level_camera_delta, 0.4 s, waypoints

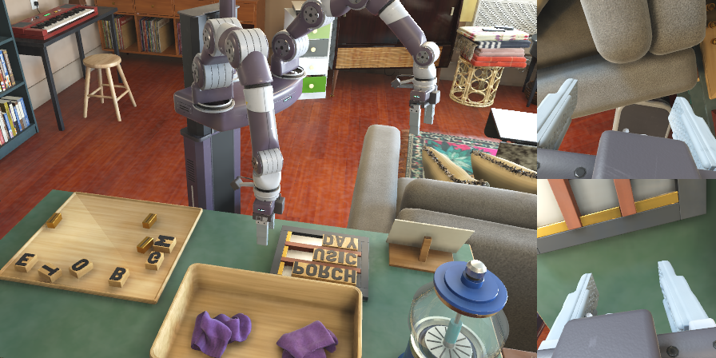R 16 800 984, 1 100 0, -24 0 -97, 63. L 508 637 1341, 12 99 -10, -64 0 -77, 94. Base. Camera 895, 2 54 84, 100 -3 0

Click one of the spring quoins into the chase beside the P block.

R379497509501506501500 L500500500500500500500 B500500500
